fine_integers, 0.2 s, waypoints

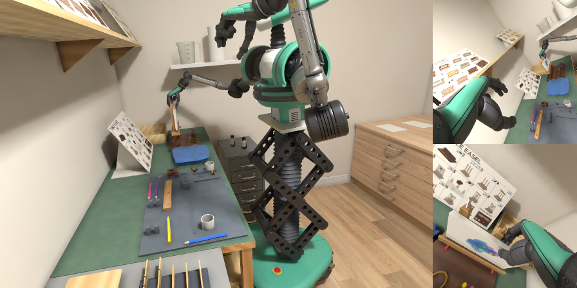R 472 -612 1004, 6 2 -100, 100 -3 6, 6, tips 15 36 124, 23 57 125, 7 57 125, -10 43 56, -21 38 54. L 301 302 1326, 30 -40 -87, -51 71 -50, 57, tips 15 -11 124, 23 -83 126, 6 -82 126, -10 -40 66, -21 -39 59. Base. Camera 488 1039 1315, -16 -93 -34, -98 19 -8
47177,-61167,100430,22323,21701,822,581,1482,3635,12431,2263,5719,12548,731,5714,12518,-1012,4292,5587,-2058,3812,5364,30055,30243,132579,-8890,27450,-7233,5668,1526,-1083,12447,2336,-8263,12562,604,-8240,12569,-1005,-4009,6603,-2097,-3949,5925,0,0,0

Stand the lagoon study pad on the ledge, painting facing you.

47122,-61095,99796,22330,21702,845,0,1927,6869,10853,2002,4036,11799,534,4133,11660,-1066,4245,5592,-1989,3811,5404,30037,30272,132577,-8890,27450,-7236,5668,1534,-1136,12446,2334,-8262,12563,603,-8236,12571,-1009,-4009,6559,-2106,-3952,5904,0,-6,1
